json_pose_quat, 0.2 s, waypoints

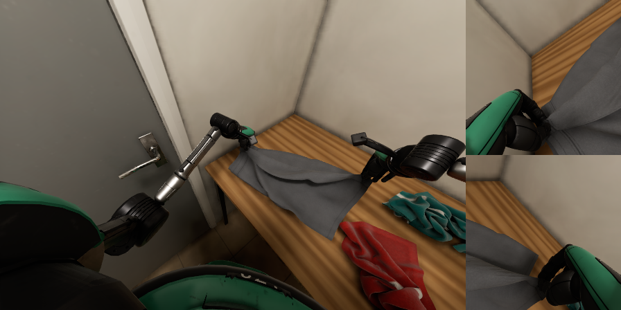R 465 -316 178, -1 0 -100, 91 -42 -1, 0, tips 14 47 121, 17 59 125, 5 57 124, -12 53 122, -28 55 109. L 570 71 106, 3 -1 -100, -90 43 -3, 0, tips 18 -47 121, 16 -62 125, 4 -59 124, -12 -55 122, -28 -57 109. Base. Head 14 46. Camera 111 -3 590, 63 19 -75, 25 -97 -3
{"right": {"position": [0.465, -0.316, 0.178], "rotation": [0.003, -0.842, -0.539, 0.001], "gripper": 0.000, "thumb": [0.014, 0.047, 0.121], "index": [0.017, 0.059, 0.125], "middle": [0.005, 0.057, 0.124], "ring": [-0.012, 0.053, 0.122], "little": [-0.028, 0.055, 0.109]}, "left": {"position": [0.570, 0.071, 0.106], "rotation": [0.012, -0.533, 0.846, -0.011], "gripper": 0.000, "thumb": [0.018, -0.047, 0.121], "index": [0.016, -0.062, 0.125], "middle": [0.004, -0.059, 0.124], "ring": [-0.012, -0.055, 0.122], "little": [-0.028, -0.057, 0.109]}, "base": [0.000, 0.000, 0.000], "head": [0.251, 0.799]}

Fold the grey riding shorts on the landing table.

{"right": {"position": [0.465, -0.317, 0.178], "thumb": [0.020, 0.077, 0.103], "index": [0.020, 0.036, 0.116], "middle": [0.005, 0.048, 0.120]}, "left": {"position": [0.569, 0.071, 0.107], "rotation": [0.012, -0.533, 0.846, -0.012], "thumb": [0.020, -0.074, 0.104], "index": [0.020, -0.038, 0.115], "middle": [0.005, -0.049, 0.120], "little": [-0.027, -0.057, 0.109]}}
